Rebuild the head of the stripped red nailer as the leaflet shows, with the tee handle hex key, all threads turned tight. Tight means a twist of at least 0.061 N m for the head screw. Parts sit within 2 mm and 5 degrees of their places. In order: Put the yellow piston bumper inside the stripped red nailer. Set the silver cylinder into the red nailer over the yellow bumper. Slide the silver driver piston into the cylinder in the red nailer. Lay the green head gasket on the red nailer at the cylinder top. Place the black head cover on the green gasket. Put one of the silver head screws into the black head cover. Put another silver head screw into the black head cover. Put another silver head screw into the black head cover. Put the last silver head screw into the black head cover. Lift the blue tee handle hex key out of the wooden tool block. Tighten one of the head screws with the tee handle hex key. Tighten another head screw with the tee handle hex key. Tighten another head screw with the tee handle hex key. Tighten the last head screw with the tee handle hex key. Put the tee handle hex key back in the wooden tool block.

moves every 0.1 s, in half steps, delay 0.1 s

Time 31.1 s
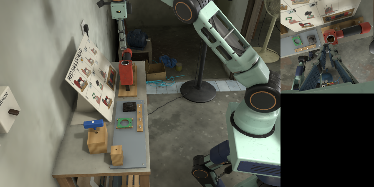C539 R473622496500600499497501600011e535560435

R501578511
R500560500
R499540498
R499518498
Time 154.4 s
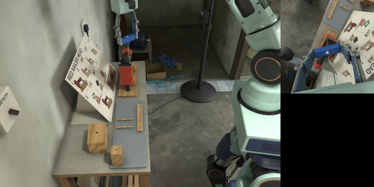C539 R479612491500600500428500431075e550525442

R500500500
R500500500500500500500
hold
R500502500
R502506499
R502510499
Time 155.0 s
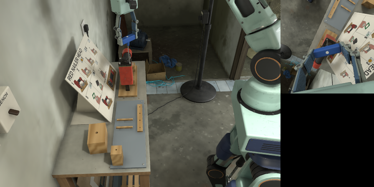C539 R479613491500600500429500430075e550525442

R500512500500506500500
R500512500500548500500
R500508500500594500500
R499508498500614500500
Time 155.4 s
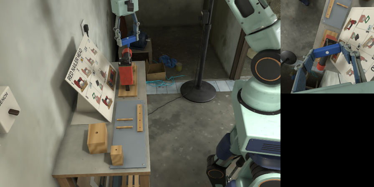C539 R479614491500600500408500460075e548525441

R497508499500616500500
R497508499500618500500
R497508499500618500500
R497508499500618500500
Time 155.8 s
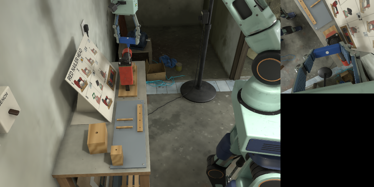C539 R478614491500600500411500546075e545525437

R498508501500616500500e479504477
R498508501500616500500
R497508499500618500500
R498508501500618500500
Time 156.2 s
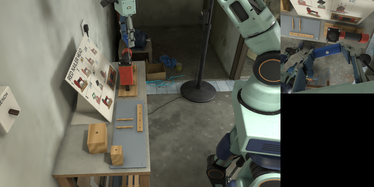C539 R478614491500600500479500598075e541526433

R498508501500618500500
R498508501500620500500
R498508501502616499500
R498508501502616499500
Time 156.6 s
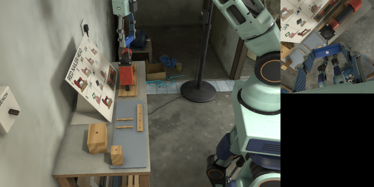C539 R478614491500600500563500578075e538527429

R500508500501618502500
R500508500501616502500
R500508500500618500500
R498508501500618500500e475516477
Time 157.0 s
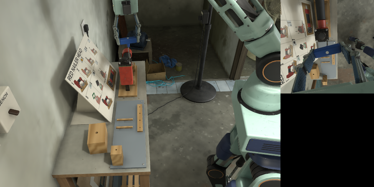C539 R479614491500600500600500500075e534529426

R500508500502618499500
R499508498502618499500
R499508498500620500500
R500508500500616500500
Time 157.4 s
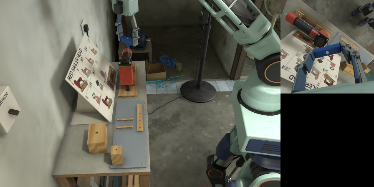C539 R479614491500600500563500422075e530531421

R499508498500608500500
R499508498500568500500
hold
R497508499499504498500
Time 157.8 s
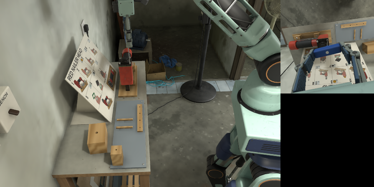C539 R479615491499600500515500401075e528533419

hold
hold
R500496500
R500486500500492500500
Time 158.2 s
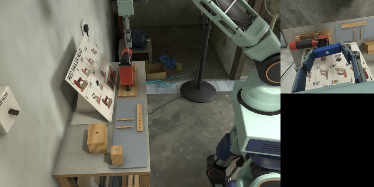C539 R479615491500600500515500401075e528534419

R500482500500452500500
R500484500500410500500
R503496501500390500500
R498502501498388501500
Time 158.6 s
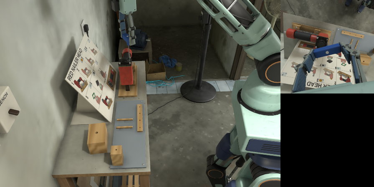C539 R479612491500600500566500425075e531531421

R498500501498388501500e514492513
R500498500500388500500
R499500498500388500500
R498500501500390500500
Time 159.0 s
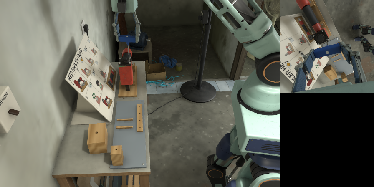C539 R478612491500600500600500501075e534529425

R498500501500388500500
R500500500500388500500
R499500498500390500500
R499500498500390500500
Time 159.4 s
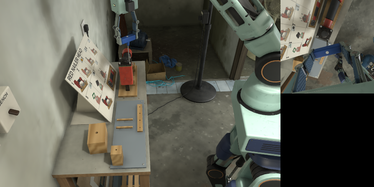C539 R478612491500600500565500576075e538527428

R499500498500386500500
R500500500500386500500
R500500500499388498500
R502498499499388498500
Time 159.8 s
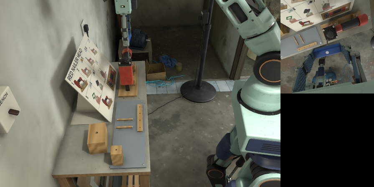C539 R478612491500600500484500599075e541526432

R502500499500388500500
R502500499500388500500
R499498498500388500500e510498511
R499500498500388500500
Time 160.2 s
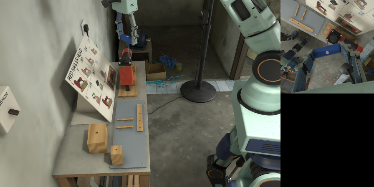C539 R478612491500600500415500553075e545525436

R500500500500388500500
R503500501500386500500
R503500501498388501500
R500500500498394501500
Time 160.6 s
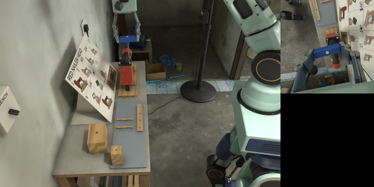C539 R479612491500600500405500469075e548525439

R500500500500424500500
R500500500500454500500
R500500500500480500500
hold
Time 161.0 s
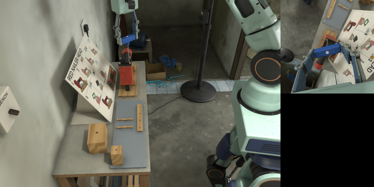C539 R478612491500600500424500435075e549525441

hold
R500498500500500500500
R500500500
R502502499
R502506499
R502510499
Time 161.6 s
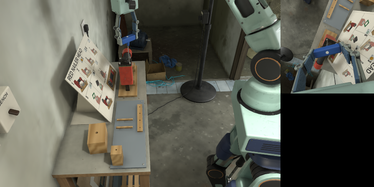C539 R479613491500600500424500434075e549525441

R500514500500506500500
R500512500500548500500
R498514501500594500500
R498514501499614498500
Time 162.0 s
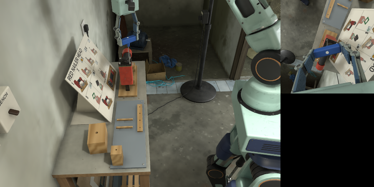C539 R479614491499600500411499455075e548525440

R498514501501618497500
R499514498501618497500
R500514500502618499500
R500514500500618500500e477504478
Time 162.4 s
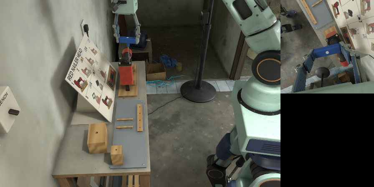C539 R478614491500600500409499542075e545525436

R498514501499616498500
R498514501499618498500
R498514501499618498500
R500514500500616500500
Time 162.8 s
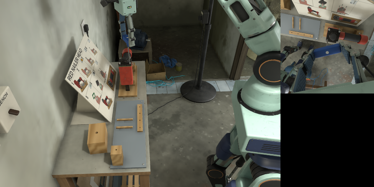C539 R478614491500600500474500597075e541526432

R500514500500618500500
R500514500500618500500
R498514501499618498500
R498514501499618498500
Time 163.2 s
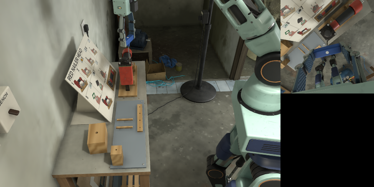C539 R479614491499600500559500580075e538527428

R500514500500616500500
R500514500500618500500e476512476
R500514500500618500500
R499514498500618500500
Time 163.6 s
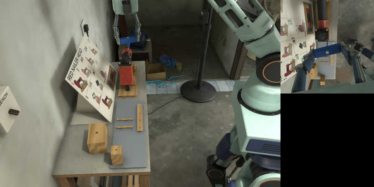C539 R479614491500600500600500505075e533529424

R499514498500618500500
R499514498500618500500
R499514498499618498500
R499514498500620500500
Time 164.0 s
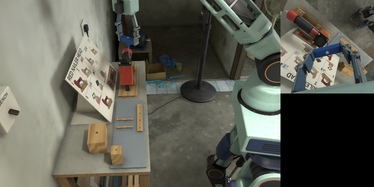C539 R479614491499600500567500426075e530532421

R499514498500610500500
R497514499501568497500
R497514499501524497500
hold
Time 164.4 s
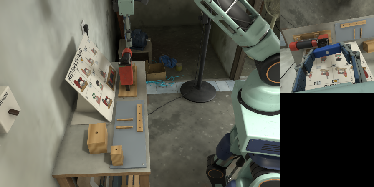C539 R479614491500600500510500401075e527534419

hold
R500502500
R498490501499494498500
R500488500500454500500e505496504
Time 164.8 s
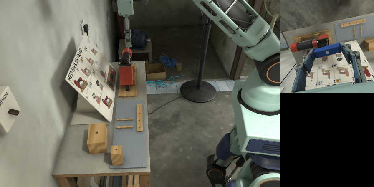C539 R479614491500600500510500401075e528533418

R501492502500410500500
R500500500500392500500
R498500501500390500500
R498498501500388500500
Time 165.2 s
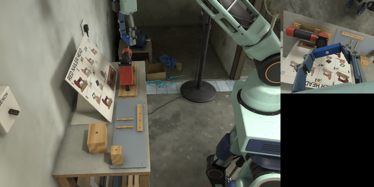C539 R479613491500600501569500428075e531531421

R500498500499386498500
R500500500499388498500
R498500501498388501500
R498498501498388501500
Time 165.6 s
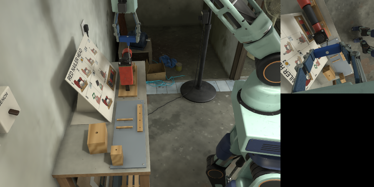C539 R478613491500600500600500505075e535528425

R500500500500388500500
R499500498500386500500e510494511
R499500498500388500500
R500500500500388500500
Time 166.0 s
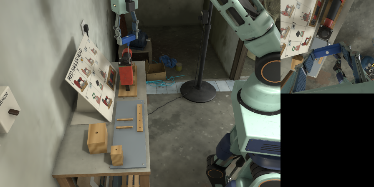C539 R478612491500600500561500579075e538527428

R500500500500388500500
R500500500500388500500
R499500498500388500500
R500500500500388500500
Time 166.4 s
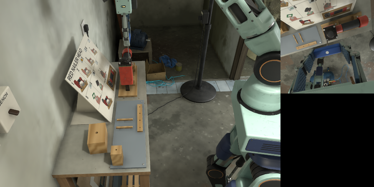C539 R478612491500600500480500598075e542526432

R502500499500386500500
R502500499500386500500
R502500499500390500500
R500500500500388500500
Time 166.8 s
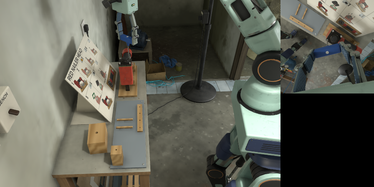C539 R478612491500600500412500548075e545525436

R500500500500388500500
R500500500500386500500
R503500501500394500500
R501500502500424500500
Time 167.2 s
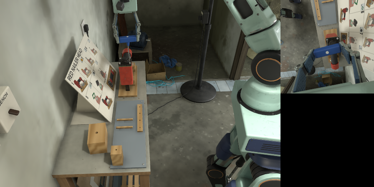C539 R479612491500600500406500466075e549525440

R500500500500454500500e499502503
R499500498500478500500
hold
hold
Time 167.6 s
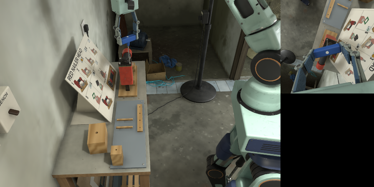C539 R479612491500600500421500439075e549525440

hold
R500502500
R501506502
R501510502
R501514502500508500500
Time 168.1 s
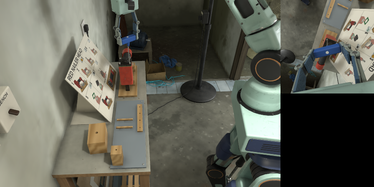C539 R479613491500600500421500439075e549525441

R500512500500548500500
R500508500500592500500
R499508498502612499500
R497508499502618499500
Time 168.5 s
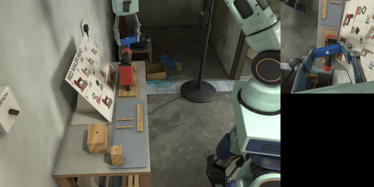C539 R479615491499600500402499481075e547525438

R498508501500618500500
R498508501500618500500
R498508501500618500500
R498508501500618500500
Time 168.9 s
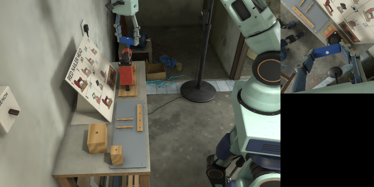C539 R479615491500600500424500565075e543526435

R498508501500620500500
R498508501502616499500
R498508501502618499500e476506476
R499508503500620500500e476508476
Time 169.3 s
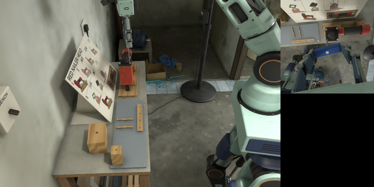C539 R478615491500600500502500600075e539527431

R499508503500620500500
R501508502502618499500
R500508500502618499500
R501508502502616499500
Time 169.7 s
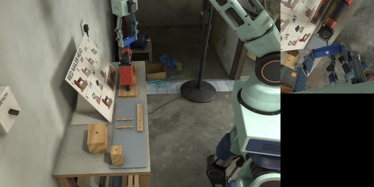C539 R478615491500600500579500561075e535528427

R501508502502620499500
R501508502502620499500
R500508500502618499500
R502508499502618499500
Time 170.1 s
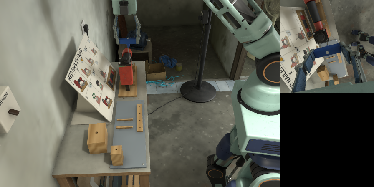C539 R479615491500600499597500476075e532530423

R502508499502616499500
R502508499502618499500e475518479
R500508500500618500500e474522480
R500508500500610500500
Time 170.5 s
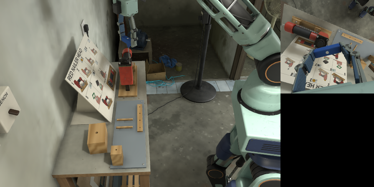C539 R479615491499600500544500410075e528533419

R500506500501570497500
hold
hold
hold
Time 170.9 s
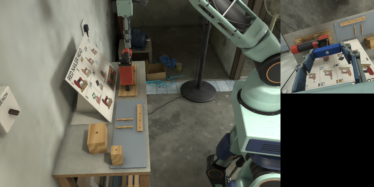C539 R479615491500600500503500400075e526535418

R500494500
R500484500500494500500
R500482500500454500500
R500486500500410500500
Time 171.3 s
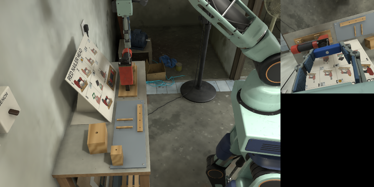C539 R478613491500600500510500400075e527534418

R498500501500390500500
R498502501500390500500
R500498500500388500500
R500498500498388501500e514492513
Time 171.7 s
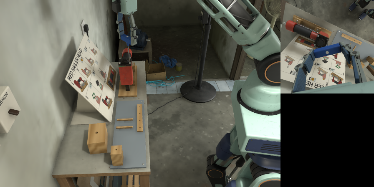C539 R478613491500600500580500440075e532530422

R500500500497390499500
R500502500499388498500
R498500501500386500500
R500498500500388500500
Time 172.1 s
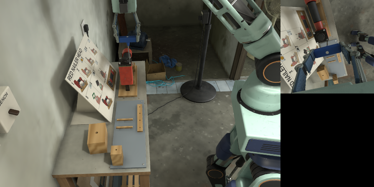C539 R478613491501600500598500521075e535529425

R500498500500390500500
R499500498500388500500
R499500498500388500500
R500500500500388500500
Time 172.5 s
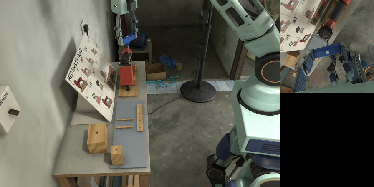C539 R478613491500600500548500587075e539527429

R500500500500388500500
R502500499499386498500
R502500499499386498500
R499500498500388500500
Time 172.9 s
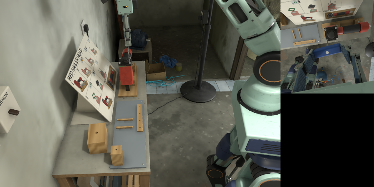C539 R478613491501600500465500594075e542526433

R500498500498388501500e513496511
R502498499500388500500
R502500499500390500500
R502500499500388500500
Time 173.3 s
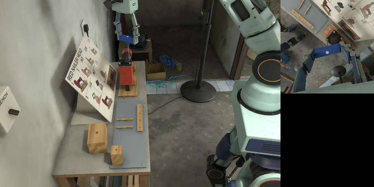C539 R478613491500600500406500535075e545525436

R501500502500388500500
R501500502500392500500
R500500500500424500500
R502500499500456500500
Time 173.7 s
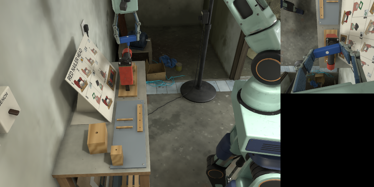C539 R479612491500600500410500456075e548525440

R500500500500480500500
R500500500
R500500500499500498500
hold
